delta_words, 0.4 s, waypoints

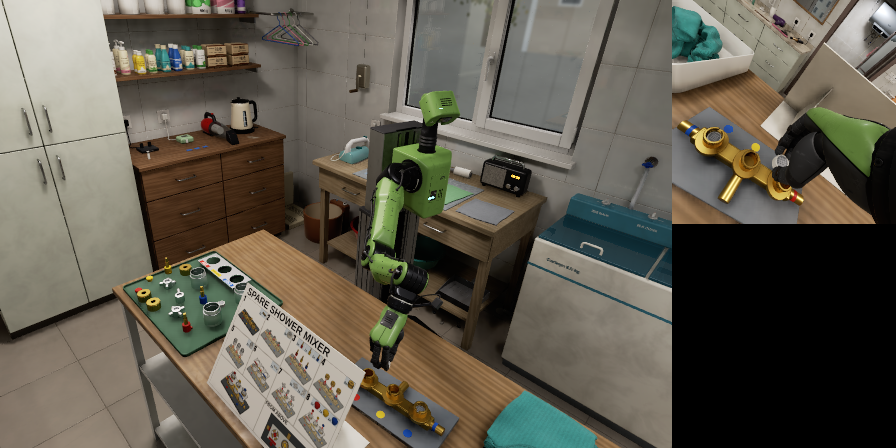R 157 825 816, 0 100 0, -63 0 -78, 17, tips 15 29 124, 24 60 125, 6 62 125, -10 43 56. Base. Camera 1775, 2 47 88, 100 -3 0

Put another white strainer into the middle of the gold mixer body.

R right 23 down 28 near 28 ccw 9 close 15t499510497i499495498m500496499r500500499
